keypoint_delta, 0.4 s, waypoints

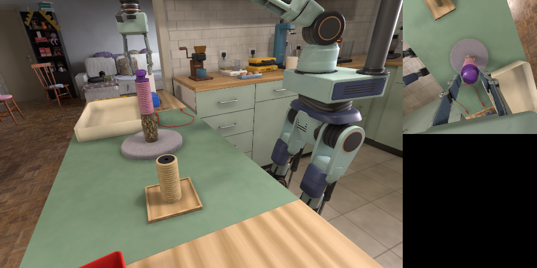R -233 91 813, -1 100 0, -99 -1 -13, 54. Base. Camera 409, -2 41 91, 100 5 0

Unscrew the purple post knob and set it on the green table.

R500500500474499497526500504
